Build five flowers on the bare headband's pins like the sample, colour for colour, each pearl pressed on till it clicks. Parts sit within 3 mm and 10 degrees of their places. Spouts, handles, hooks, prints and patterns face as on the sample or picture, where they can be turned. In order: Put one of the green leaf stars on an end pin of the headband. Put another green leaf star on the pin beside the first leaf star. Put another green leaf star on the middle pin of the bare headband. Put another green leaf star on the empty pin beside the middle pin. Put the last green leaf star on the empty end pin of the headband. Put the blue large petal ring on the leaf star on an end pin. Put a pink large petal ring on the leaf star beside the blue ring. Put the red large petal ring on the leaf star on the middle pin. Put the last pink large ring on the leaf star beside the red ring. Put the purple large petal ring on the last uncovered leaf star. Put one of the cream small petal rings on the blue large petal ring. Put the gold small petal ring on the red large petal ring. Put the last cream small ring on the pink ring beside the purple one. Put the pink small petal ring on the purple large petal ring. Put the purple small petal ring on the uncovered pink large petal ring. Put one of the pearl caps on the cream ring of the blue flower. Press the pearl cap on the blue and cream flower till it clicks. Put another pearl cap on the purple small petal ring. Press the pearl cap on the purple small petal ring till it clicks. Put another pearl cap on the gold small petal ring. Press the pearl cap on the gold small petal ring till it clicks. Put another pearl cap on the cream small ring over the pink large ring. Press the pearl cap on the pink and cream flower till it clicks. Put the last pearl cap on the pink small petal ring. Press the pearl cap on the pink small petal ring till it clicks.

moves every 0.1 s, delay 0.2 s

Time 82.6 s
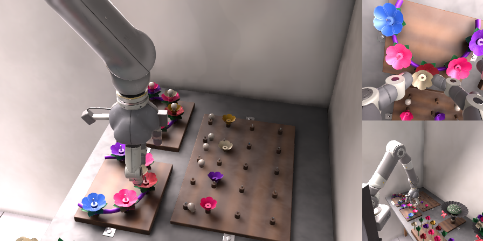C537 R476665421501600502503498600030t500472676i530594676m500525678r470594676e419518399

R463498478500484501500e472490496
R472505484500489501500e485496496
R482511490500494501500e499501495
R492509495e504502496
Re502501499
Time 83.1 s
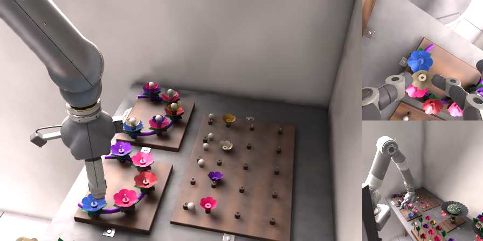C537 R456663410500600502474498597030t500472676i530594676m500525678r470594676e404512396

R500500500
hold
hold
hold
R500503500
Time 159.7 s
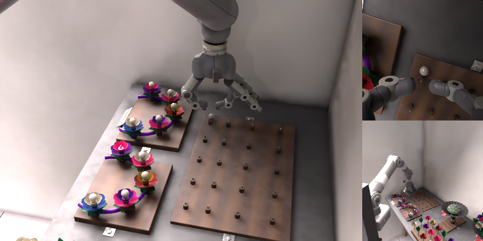C537 R523678494499600499600501502019t500477658i530624657m500520660r470625657e451554455

hold
R500507500
R500513500e505508497
R500515499e506509497
R500512499e504507500
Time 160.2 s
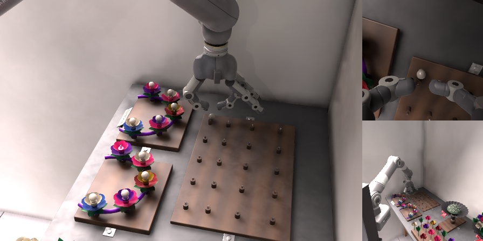C537 R524680494500600500600500502019t500477658i530624657m500520660r470625657e452556455

R499509500e503505502
R500506501
R500502500
hold
hold
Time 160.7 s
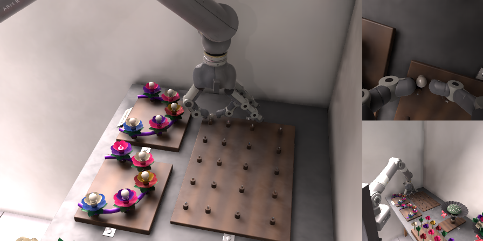C537 R524685494500600500600500502019t500477658i530624657m500520660r470625657e454558455

hold
R500501501t500505500m500496500
R500502501
Rt500505500m500495500
Rt500504500m500495500
Rt500499500m500500501
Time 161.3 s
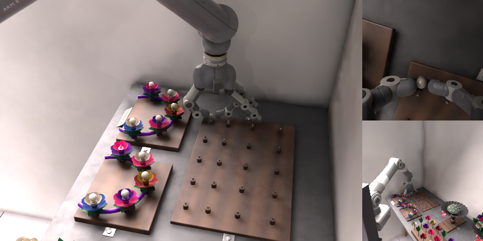C537 R524686494500600500600500502013t500480658i530624657m500517660r470625657e454559455

Rt500500499i500498501m500498499r500498502
Rt500502498i500494505m500495497r500493506
R499499500i500493506r500493506
R499493500t500504498i500492506m500495497r500492506
R499485499i500492506m500495498r500492506
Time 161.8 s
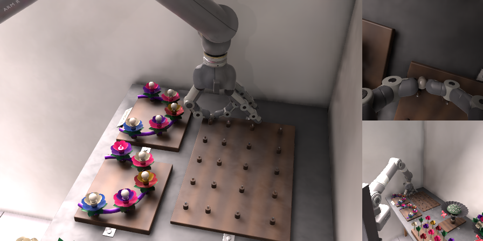C537 R524686494500600500600500502009t500482657i530621660m500514660r470621660e454559455

R493477494t500503499i500492506r500492506
R485473488500499500500i500492505r500492505
R474476480t500503499i500492505r500492505
R465483474500499501500i500492505r500492505
R461489470500498501500i500492505r500492505
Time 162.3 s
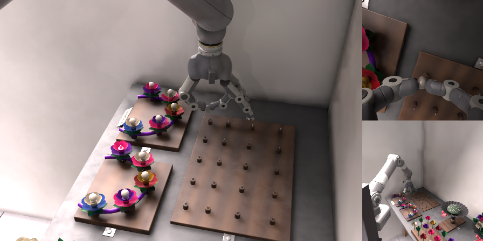C537 R519675491501600500600499503008t500482657i530608669m500514660r470608669e450550453

R461492470
R461493470499498501500
R461493470499498501500
R461493470500498501500
R461493470
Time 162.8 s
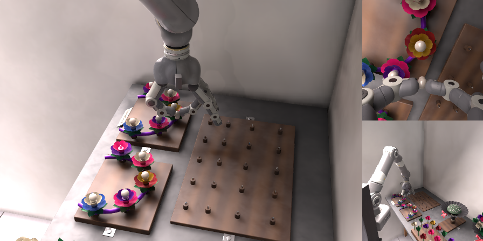C537 R497670475501600500600499507008t500482657i530599675m500514660r470600675e437531443

R461492470499498501500
R461493470
R462495471500499501500
R465499473500499501500
R474506481
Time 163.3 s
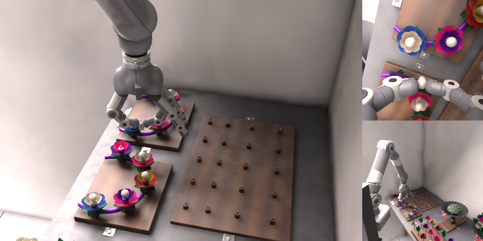C537 R475666459501600500600499509008t500482657i530599675m500514660r470600675e423518435

R485511489
R494509495
R498504498500499500500
R500500500500499500500
hold
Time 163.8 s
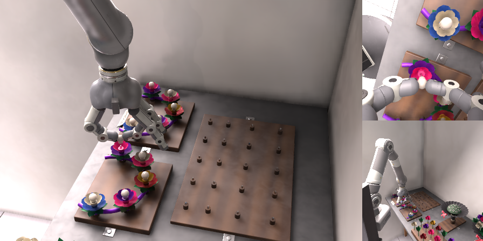C537 R465669451500600500599500510008t500482657i530599675m500514660r470599675e418515431

hold
R499504500
R499507500
R500508500
R500506500
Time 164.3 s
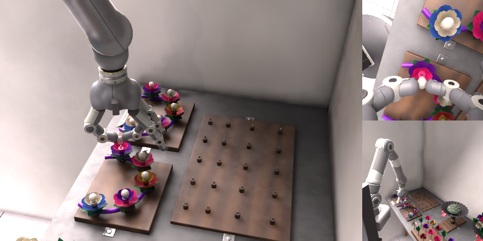C537 R465670451500600500599500511008t500482657i530599675m500514660r470599675e419516431

R500504500
R500503500
hold
hold
hold
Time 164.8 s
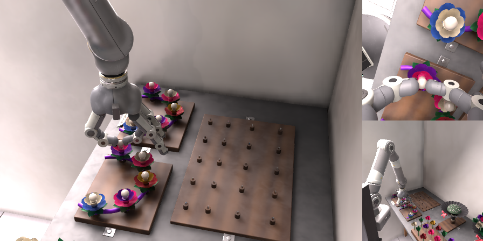C537 R465673451500600500599500511008t500482657i530599675m500514660r470599675e422517432

R500500500t500502500m500497499
R500501500t500501500m500499500
Rt500498500m500501500
Rt500497500m500503500
Rt500496500m500504500
R500499500
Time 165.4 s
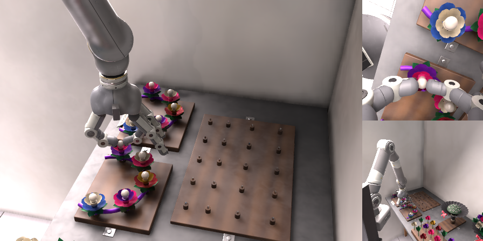C537 R465673451500600500599500511011t500481658i530599675m500515660r470599675e422517432

R500495500i500510494m500503500r500509494
R500491500i500515491r500514491
R500493500i500519487r500519487
Rr500515489
Ri500510492r500511492
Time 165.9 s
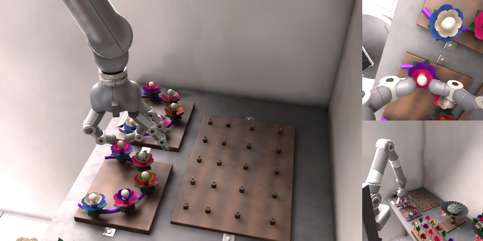C537 R465671451500600500599500511018t500478658i530611668m500520660r470610668e420516432

Ri500507494r500506495
Rt500504500m500496500r500504497
R500501500t500505500m500495500
Rt500505500m500495500
Rt500504500m500495500
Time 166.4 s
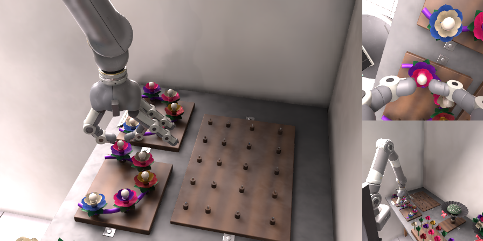C537 R465671451500600500599500511015t500480658i530623659m500518660r470624657e420516432

Rt500503500m500495500
R500501500t500503500m500495500
Rt500504500m500495500
Rt500500499m500499499
Rt500502498i500501499m500495497r500498501
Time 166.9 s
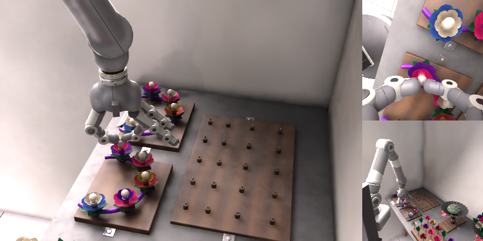C537 R465671452500600500599500511004t500484658i530622659m500512660r470625657e420516432

R500503499i500499500r500497503
R500504499t500503499i500499501m500495498r500495504
R500507500r500494505
R500509500i500502499r500498502
R501512500
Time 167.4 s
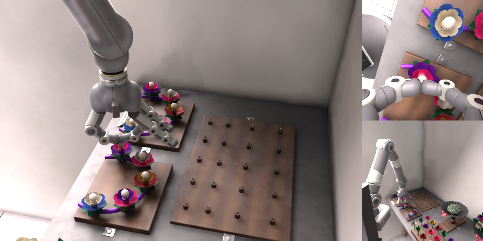C537 R465671451500600500599500511000t500486656i530619662m500507658r470620661e420516432

R501514500
R501516500i500498502r500502498
R501518500i500496503
Ri500498502
hold
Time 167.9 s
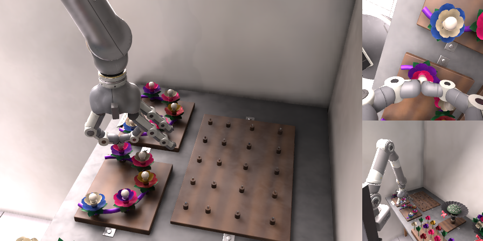C537 R465672451500600500599499511000t500486653i530619662m500508654r470618663e422517432

hold
R501506500t500500504i500500499m500500505r500504497
R501496500t500492505i500503497m500510506
R500488499t500484503i500505496m500521505r500505496
R499480498t500480504i500511491m500520503r500505496
R499469495i500509492m500517501r500505495
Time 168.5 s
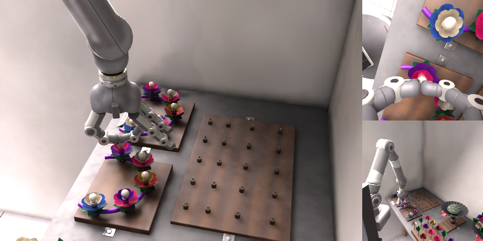C537 R465672451500600500599500511001t500484656i530615665m500509657r470617663e420517432

R498462492i500504496m500509500r500505496
R498459489r500505496
R497460489
R498468492t500500499r500503497
R499478495r500501499
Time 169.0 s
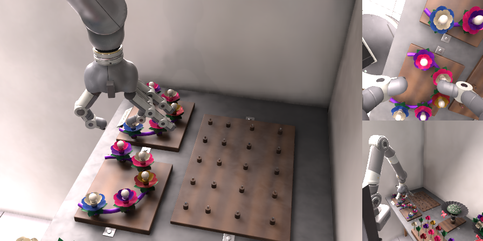C537 R464654448500600500599500511044t500465659i530624657m500532660r470622659e405509427

R500489497
hold
R500500499
hold
R500500500
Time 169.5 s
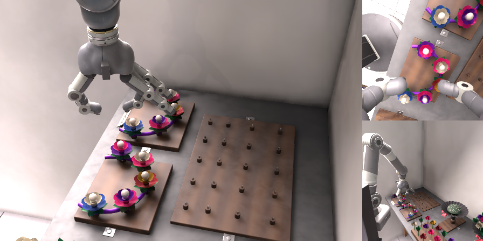C537 R464644445500600500599500511045t500465658i530624657m500533660r470625657e395506425

hold
hold
hold
hold
hold
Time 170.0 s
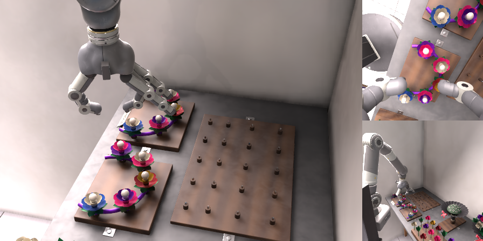C537 R464644445500600500599500511045t500465658i530624657m500533660r470625657e396506425

hold
hold
hold
hold
hold
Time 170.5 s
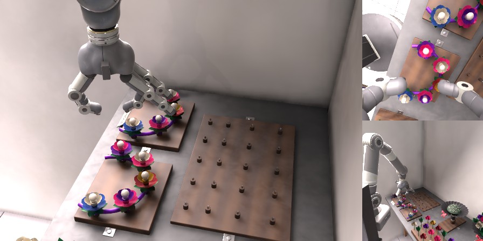C537 R464644445500600500599500511045t500465658i530624657m500533660r470625657e396506425

done
